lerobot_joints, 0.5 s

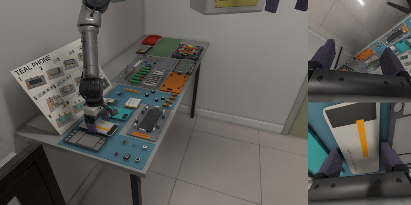R joints 58 79 -122 76 106 -27 115, 260 -658 826, 1 0 -100, 80 -59 0, 82. L joints 99 8 -82 96 100 -99 90, 444 -66 1290, 0 0 -100, 0 -100 0, 94. Torso joints 491. Base. Camera 1007 -599 1413, -80 20 -56, 24 97 0
{"right_j1.pos": 57.5, "right_j2.pos": 79.5, "right_j3.pos": -121.6, "right_j4.pos": 75.8, "right_j5.pos": 105.9, "right_j6.pos": -27.0, "right_j7.pos": 114.9, "right_grip.pos": 87, "left_j1.pos": 98.6, "left_j2.pos": 7.9, "left_j3.pos": -81.6, "left_j4.pos": 96.1, "left_j5.pos": 99.6, "left_j6.pos": -98.5, "left_j7.pos": 89.5, "left_grip.pos": 100, "t1.pos": 491.0, "forward.pos": 0.0, "left.pos": 0.0, "turn_left.pos": 0.0}

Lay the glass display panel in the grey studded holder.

{"right_j1.pos": 56.3, "right_j2.pos": 78.4, "right_j3.pos": -121.3, "right_j4.pos": 74.4, "right_j5.pos": 107.6, "right_j6.pos": -26.4, "right_j7.pos": 113.7, "right_grip.pos": 76, "left_j1.pos": 98.6, "left_j2.pos": 7.9, "left_j3.pos": -81.6, "left_j4.pos": 96.0, "left_j5.pos": 99.6, "left_j6.pos": -98.5, "left_j7.pos": 89.5, "left_grip.pos": 100, "t1.pos": 491.1, "forward.pos": 0.0, "left.pos": 0.0, "turn_left.pos": 0.0}
